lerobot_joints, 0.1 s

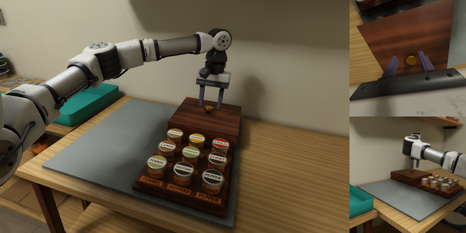R joints -7 99 85 65 82 99 121, 806 -280 986, -2 -1 -100, 0 100 -1, 54. Torso joints 608. Base. Camera 104 -367 1302, 84 26 -48, 32 -94 5
{"j1.pos": -7.0, "j2.pos": 99.5, "j3.pos": 84.8, "j4.pos": 65.0, "j5.pos": 82.4, "j6.pos": 98.7, "j7.pos": 121.1, "grip.pos": 49, "t1.pos": 608.3, "forward.pos": 0.0, "left.pos": 0.0, "turn_left.pos": 0.0}

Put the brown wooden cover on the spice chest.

{"j1.pos": -4.3, "j2.pos": 99.5, "j3.pos": 85.6, "j4.pos": 58.4, "j5.pos": 83.5, "j6.pos": 98.5, "j7.pos": 125.2, "grip.pos": 49, "t1.pos": 608.3, "forward.pos": -0.1, "left.pos": -0.2, "turn_left.pos": 0.0}
